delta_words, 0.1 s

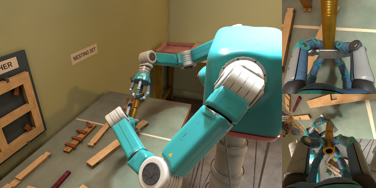R -33 494 936, -25 71 -66, 97 14 -21, 14, tips 0 -13 121, 14 0 121, 0 14 121, -14 0 121. L -71 598 839, 15 70 69, 86 -45 26, 27, tips 0 21 122, 22 0 122, 0 -20 121, -21 0 121. Base. Camera 1482, -2 45 89, 100 4 0

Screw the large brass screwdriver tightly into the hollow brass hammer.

R down 1 near 1 tipnear 6 cw 16 tipright 15 close 14t500527479i462500465m500462465r537500466 L up 1 tipaway 0 close 15t500471480i460503467m503535473r537503470 B500500500
